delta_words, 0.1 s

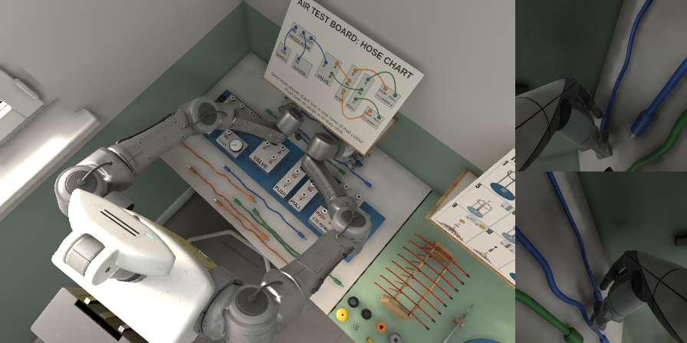R 287 1307 447, 44 78 -44, 71 0 71, 11, tips 17 31 122, 18 70 124, 7 47 80, -11 44 71. L 21 1306 709, -46 77 44, -70 -1 -71, 11, tips 16 -31 122, 18 -70 123, 7 -47 80, -11 -44 71. Base. Camera 2036, -7 95 31, 100 7 0

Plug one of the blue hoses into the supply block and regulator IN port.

R down 5 away 1 tipaway 0 open 1t500500501i500500500m500500500r500500501 L left 1 down 6 tipaway 0 close 1t500500500i499500500m500500500r500500500 B500500500
